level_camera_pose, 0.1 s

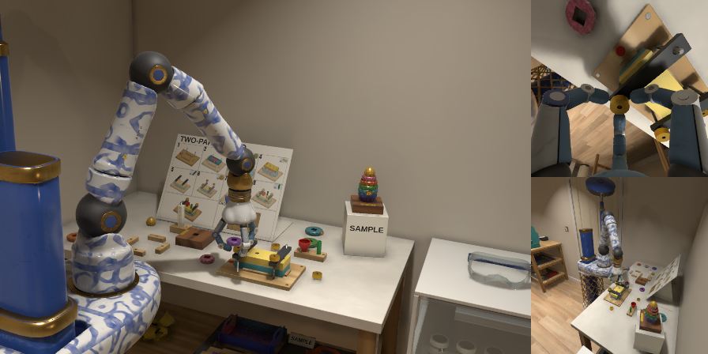R -48 639 1405, 0 100 -1, 99 0 -16, 33, tips 0 -24 132, 22 12 132, -21 12 132. Base. Camera 708, 1 29 96, 100 -4 0
R488660601500600499599500484033t500500500i500500500m500500500 B500500500

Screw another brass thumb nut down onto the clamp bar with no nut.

R488660601499600499594501535033
